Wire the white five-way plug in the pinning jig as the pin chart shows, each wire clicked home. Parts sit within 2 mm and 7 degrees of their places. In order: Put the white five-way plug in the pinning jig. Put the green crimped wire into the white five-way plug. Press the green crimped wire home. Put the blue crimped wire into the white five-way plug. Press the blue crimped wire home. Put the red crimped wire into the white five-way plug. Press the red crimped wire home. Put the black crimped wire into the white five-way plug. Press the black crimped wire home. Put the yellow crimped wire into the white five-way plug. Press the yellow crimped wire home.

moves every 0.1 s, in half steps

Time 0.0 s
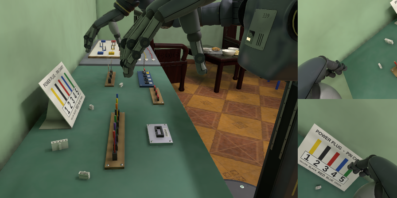C523 R459539446500600500400500495096t515488623i521606624m504606625r487607622l472604602e514516518 L502524337500600500600500505096t515512623i521394624m504394625r487393622l472396602e577522297

hold
Rm500498500
Ri498500500m500481499r500489501l500498501
Ri496500500m500456485r500458494l502476507
Ri495500500m502444462r502436467l506446496
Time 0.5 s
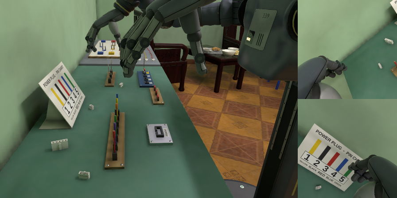C523 R459539446500600500400500495086t515488623i518605624m504573618r487578620l473590608e514516518 L502524337500600500600500505096t515512623i521394624m504394625r487393622l472396602e577522297

Rm502458456r503449447l507439468
Ri498500500m502482468r502476456l504462454
Rl502488463
Rm500499494l500500483
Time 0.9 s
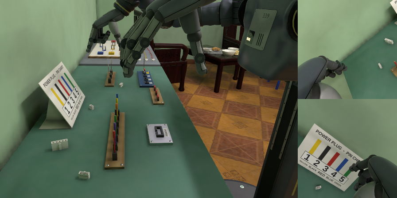C523 R459539446500600500400500495072t515488623i516605624m506544578r490540571l478539563e514516518 L502524337500600500600500505096t515512623i521394624m504394625r487393622l472396602e577522297

Rm500500496r500501495l501500494
Rr500500498 B503500506
Rm500500498r500500498 B511500521
Rr500500498 B519501539
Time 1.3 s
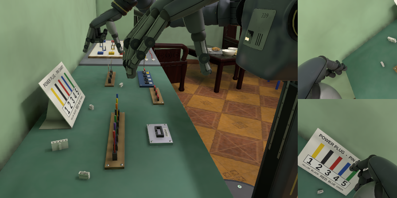C523 R456539440500600500400500491072t515488623i516605624m506544575r490540568l479539560e510516516 L503523333500600500600500509096t515512623i521394624m504394625r488393622l472396602e578522296

R494504494r500500498 L496504494 B524501550
B525501548
B520501538
B510500521
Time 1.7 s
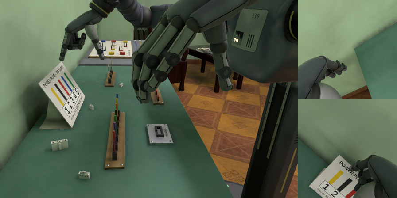C523 R445540417500600500403501477072t515488623i516605624m506544574r490540566l479539559e489516499 L507524317500600500597500523096t515512623i521394624m504394625r487393622l472396602e588522291

R506496506
R506494508 L504494508
hold
hold
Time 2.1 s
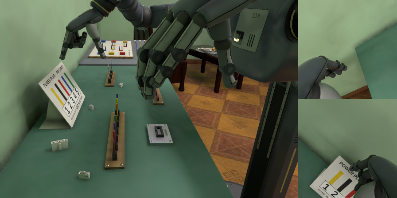C523 R446539418500600500403500478072t515488623i516605624m506544574r490540566l479539559e488516498 L508524318500600500597500523096t515512623i521394624m504394625r487393622l472396602e588522291

hold
hold
hold
hold
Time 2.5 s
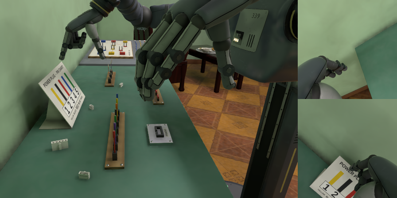C523 R446539418500600500403500478072t515488623i516605624m506544574r490540566l479539559e488516498 L508524318500600500597500523096t515512623i521394624m504394625r487393622l472396602e588522291

hold
R498512488500490502500t500502500i500499500
R495522476502478504500t500510501i500491501
R493528472502470504500t500513501i500488501
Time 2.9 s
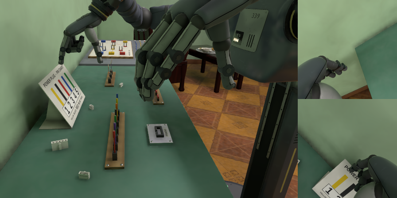C523 R445542414498600501406499467063t515494624i516599625m506544574r490540566l479539559e488517498 L507524318500600500597500523096t515512623i521394624m504394625r487393622l472396602e588522291

R493532470502466504500t500515501i500484501
R493532468502466506500t500513500i500486500
R495528468502466506500t500513500i500487500
R495528470502466506500t500514500i500487500
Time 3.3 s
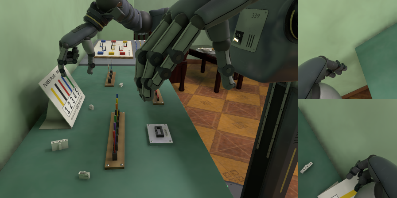C523 R444549408494600502418496443037t515511624i516582625m506544574r490540566l479539559e489521496 L507524318500600500597500523096t515512623i521394624m504394625r487393622l472396602e588522291

R495528472502466506500t500513500i500487500
R493528474502466506500t500510500
R493526474502464506500t500507500
R495524474502466506500t500501500i499498500
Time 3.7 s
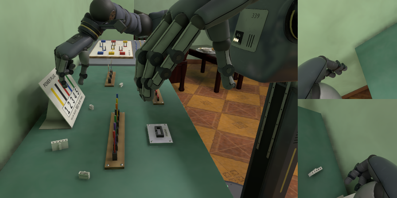C523 R442555402489599502436495423020t515523624i516571625m506543574r490540566l479539559e489524494 L507524318500600500597500523096t515512623i521394624m504394625r487393622l472396602e588522291

R495524474500466504500t500498500i499500500
R495526474500466504500t501510498i501488498m500500499r500501499l500500499
R495526474502466506500t500502500i500499500m500500501r500501500l500501500e497502482
R495526474502464506500t501513497i502489497m500500499r500501499l500500499
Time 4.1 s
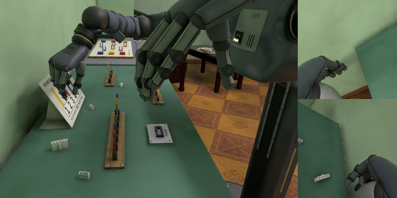C523 R441561396485599500459494409013t516527624i516566625m506543574r490540566l479539559e489525491 L507524318500600500597500523096t515512623i521394624m504394625r487393622l472396602e588523291

R493524476502464506500t499497501i499505501m500500501r500500501l500500501
R495526476502466506500
R495526474502466506500
R495526474502466506500
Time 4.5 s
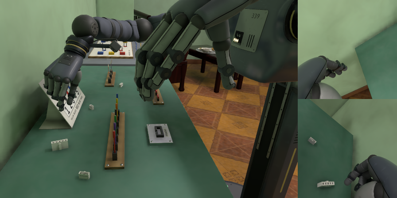C523 R440566390482598498481495402016t515525624i515569625m506543574r490540567l478539560e489527485 L507524318500600500597500523096t515512623i521394624m504394625r487393622l472396602e588523291

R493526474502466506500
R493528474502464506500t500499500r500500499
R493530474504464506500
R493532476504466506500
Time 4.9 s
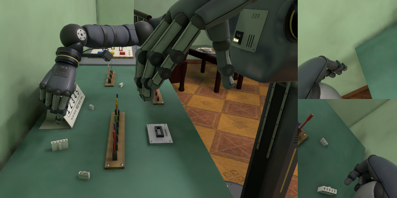C523 R438573384478598495511497401017t515524625i515569625m506543575r490540566l478539560e490529475 L507524318500600500597500523096t515512623i521394624m504394625r487393622l472396602e588523291

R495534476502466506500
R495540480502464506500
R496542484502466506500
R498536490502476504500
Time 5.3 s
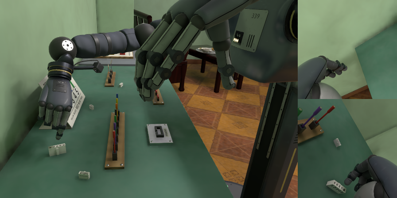C523 R437582379477597490536499407018t515524624i515569625m506543575r490540566l478539560e492530461 L507524318500600500597500523096t515512623i521394624m504394625r487393622l472396602e588523291

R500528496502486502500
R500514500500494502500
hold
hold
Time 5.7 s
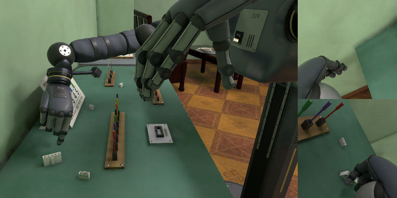C523 R437585379477597490540500408018t515524624i515569625m506543575r490540566l478539560e493530457 L507524318500600500597500523096t515512623i521394624m504394625r487393622l472396602e588523291

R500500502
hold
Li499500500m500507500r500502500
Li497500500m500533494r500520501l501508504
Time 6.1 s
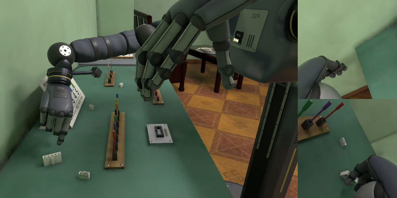C523 R437585379476597490540500408018t515524624i515569625m506543575r490540566l478539560e493530458 L507524318500600500597500523096t515512623i521394624m504398625r488395622l472396602e588523291

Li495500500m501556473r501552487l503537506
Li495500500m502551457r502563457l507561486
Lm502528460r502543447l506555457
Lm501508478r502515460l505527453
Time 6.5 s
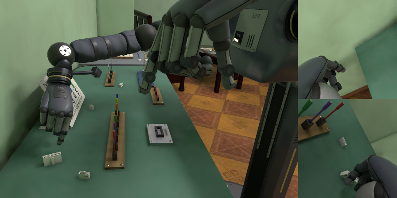C523 R437585379476597490540500408018t515524624i515569625m506543575r490540566l478539560e493530458 L507524318500600500597500523072t515512623i515395624m506455582r490460576l480462578e588523291

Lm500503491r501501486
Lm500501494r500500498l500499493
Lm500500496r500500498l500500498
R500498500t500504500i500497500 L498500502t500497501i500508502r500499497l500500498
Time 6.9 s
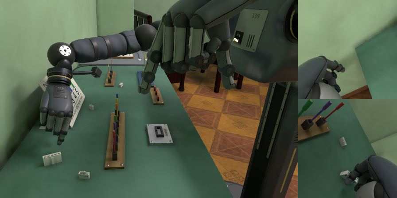C523 R437585379476597490540500408017t515524625i515569625m506543575r490540566l478539560e493530458 L507524318500600500597500523072t515512623i515395624m506456574r490460568l479462561e588523291

R500484500t501512498i501489498m500500499l500500499 L488508508t500489502i500517502
R500466500t500503500i500498500m500501500l501500500 L476518517500498500500t500489501i500516501
R500444504t501513497i501488497m500500499r500500499l501500499 L459532527500496500500t500487500i500511500
R500422506t503526490i504475490m500500497r500500497l501500498e485466524 L441544540500494500500t500490500i500503500
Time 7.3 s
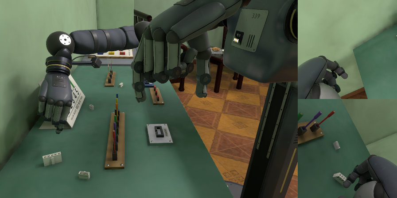C523 R437578380476597490540500408007t515532624i516563625m506544574r490540566l479539559e492528460 L502528321500600500597500524051t515500625i515412625m506456574r490460566l479461560e582526293

R500408510t500497501i499502501m500500501r500500501l500500501e483456527 L431550548500494500500t500496500i500501500
R501404518m500500501r500500501l500500501 L427552550500494500500t500488500i501515499m500500499r500500498l500499499
R503406526 L427554548500492500500t500498500i500502500m501500500r500500499l501500500
R503410534 L427554548498492502500t500497500i499500500
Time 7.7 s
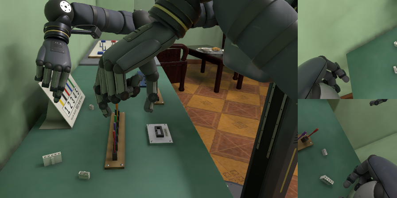C523 R437554384476597490540500408009t515530624i515564625m506544574r490540566l479539560e488519467 L484541333501600500595499530037t515490625i515420625m506456574r490460565l479461559e565534300

R503424546 L427554550498492502500r500500501l500500501
R504442556 L427554550500492502500i500498500
R504462568 L427556550500492500500m499500500
R506478578e498500574 L427556550500492500500
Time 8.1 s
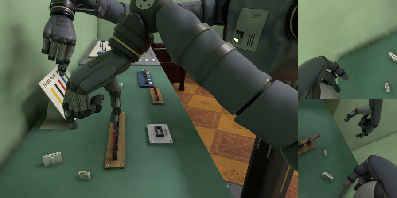C523 R438543397476597490540500408010t515529625i515564626m506544574r490540566l479539560e487515479 L468554344501600500593499536039t515491625i515416626m506456574r490460566l478461560e552541311

R507492590e502504584 L427554548500492502500
R507498596e508508586 L427554548500492502500
R509500598 L427554548500492502500
R507502594 L427554548500492502500
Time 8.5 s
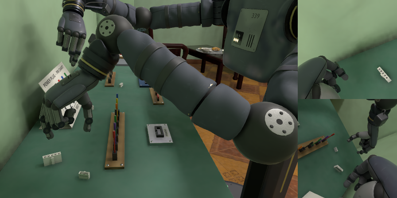C523 R440542416476596489540500408010t515529625i515564626m506544574r490540566l479539560e488517498 L454564353501600500591499540040t515491625i515416626m506456574r490460566l478461560e540545323

R506510582 L429556546500492502500
R506516564 L433560544500492502500
R503522540 L449560533500494502500
R501520520 L465556521500496502500
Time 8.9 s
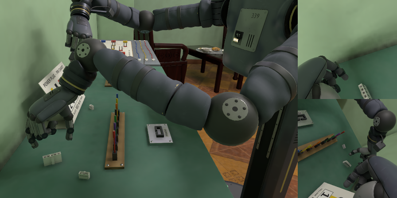C523 R441546431476597489540500408010t515529625i515564626m506544574r490540566l479539560e492520509 L439577363500600500589500545040t515491625i515416626m506456574r490460566l478461560e531547337

R502514506 L482546509
L496534502500498500500
L500518498
hold
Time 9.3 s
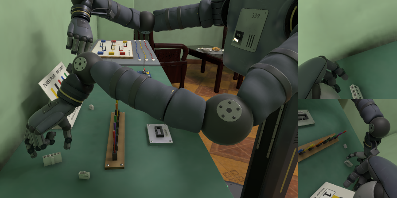C523 R441547431476597490540500408010t515529625i515564626m506544574r490540566l479539560e493521510 L437585364500600500589500546040t515491625i515416626m506456574r490460566l478461560e531549341

L500500500
hold
Lt500498500i500503500
L502508500t500496500i500504500
L500516500i500504500
L500518498t500496500i500505500
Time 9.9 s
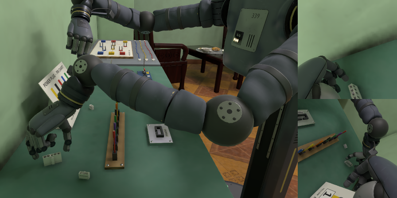C523 R441547431476597490540500408010t515529625i515564626m506544574r490540566l479539560e493521510 L437586364500600500589500546035t515488625i515419626m506456574r490460566l478461560e531549341

L500516500t500497500i500505500
L500512500t500497500i500505500
L500506500t500496500i500505500
Lt500496500i500506500
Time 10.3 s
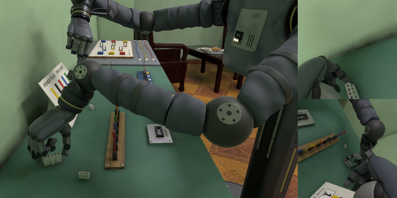C523 R441547431476597490540500408010t515529625i515564626m506544574r490540566l479539560e493521510 L437589364500600500589500546028t515484625i515425626m506456574r490460566l478461560e532550341

L502502500t500495500i500506500
Lt500495500i500506500
L500498500t500497499i500504499
L500484500500502500500t500492498i501509498m500500498r500500498l501500498e498490490
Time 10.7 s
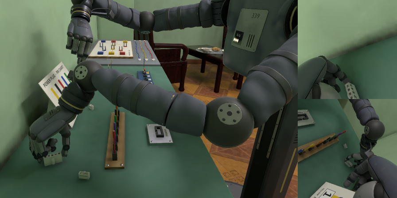C523 R441547431476597490540500408010t515529625i515564626m506544574r490540566l479539560e493521510 L437589364500600500589500546024t515482625i515428626m506457574r490460566l478461560e532550341

L500464500502506500500t501486497i502514496m500500497r500500497
R500498500 L504444502502516500500t501485497m500500497l501500497
R500498500 L510428504500528500500t501484497i501514496m500500497r500500497l501500497
L518426507500534500500i501514497m500500497r500500497
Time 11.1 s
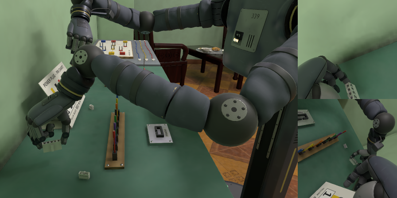C523 R441547431476597490540500408010t515529625i515564626m506544574r490540566l479539560e493521510 L438578365500600500594500535023t515481624i516430625m506456571r490460563l479461557e531546336

L524430513500536500500m500500497r500500497l500500498
L535440517500538500500m500500497r500500497l500500498
L543450521500536500500
L547460525500536500500t501485498m500500497r500499497l500499498
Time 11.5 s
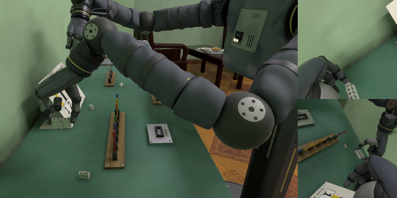C523 R441547431477597490540500408010t515529625i515564626m506544574r490540566l479539560e493521510 L445564368500600500600500508023t515481624i515429625m506456567r490460560l479461554e534543330

L551470527500536500500e519492469
L555478526502536498500m500500497l500499498
L555484526502536498500m500499498r499499498
L555492528500536498500
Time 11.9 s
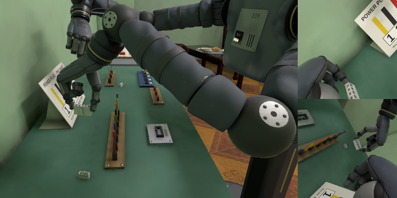C523 R441547431476597490540500408010t515529625i515564626m506544574r490540566l479539560e493521510 L455559374500600500599500484023t515480625i515429625m506456564r490459558l479460552e538543323

L553494528500536500500
L553496526502536500500m500499499r500499499l500499499
L555500528502536498500
L555500526500536498500
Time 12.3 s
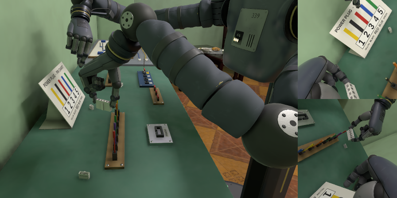C523 R441547431476597490540500408010t515529625i515564626m506544574r490540566l479539560e493521510 L469558381500600500589500454024t515480625i515429625m506455563r490458556l478459551e543544320

L555500528500536500500
L555502528500536500500
L555502526500536498500
L553504526500536498500
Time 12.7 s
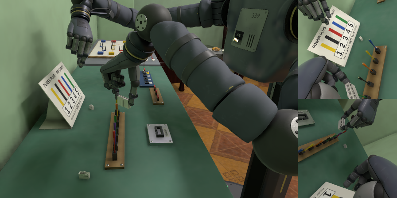C523 R441547431476597490540500408010t515529625i515564626m506544574r490540566l479539560e493521510 L481558387500600500573500431024t515480625i515429625m506455563r490458556l478458551e546545317

L555508528502536500500
L557512528502536500500
L555518528500536498500
L553526528500536498500
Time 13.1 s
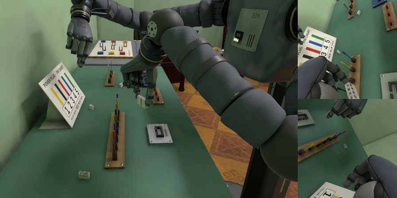C523 R441547431476597490540500408010t515529625i515564626m506544574r490540566l479539560e493521510 L493561393500600500551500414024t515480625i515429625m506455563r490458556l478458551e549547317

L551534527500536500500
L545546523500536500500
L539556519500534498500
L526562513502532498500
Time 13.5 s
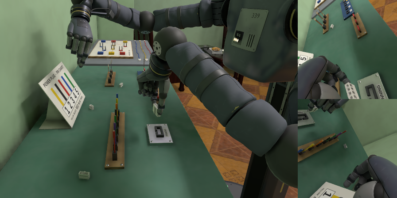C523 R441547431476597490540500408010t515529625i515564626m506544574r490540566l479539560e493521510 L504571399500600500526500403024t515480625i515429625m506455563r490458556l478458551e553552317

L514564508502530500500
L508552504500522500500
L502536502500512500500
L500518500
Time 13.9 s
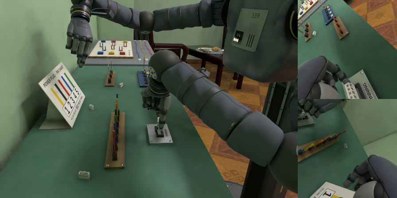C523 R441547431476597490540500408010t515529625i515564626m506544574r490540566l479539560e493521510 L506583400500600500509500400024t515480625i515429625m506455563r490458556l478458551e555555319

L500504500
hold
hold
L500502502500500502500
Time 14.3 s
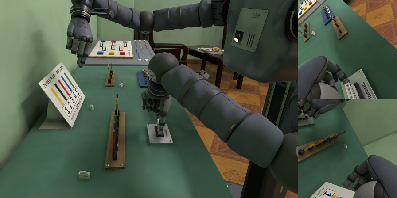C523 R441547431476597490540500408010t515529625i515564626m506544574r490540566l479539560e493521510 L506583400500600500509500400024t515480625i515429625m506455563r490458556l478458551e555555319

L498506504
L498506502498498502500
L500504500
L502504500500500500500
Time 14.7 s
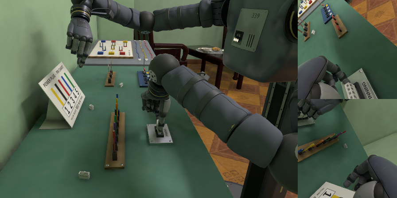C523 R441547431476597490540500408010t515529625i515564626m506544574r490540566l479539560e493521510 L505584400499600500509500400024t515480625i515429625m506455563r490458556l478458551e555556319

L500504500
L500506500
L500508500
L500510500
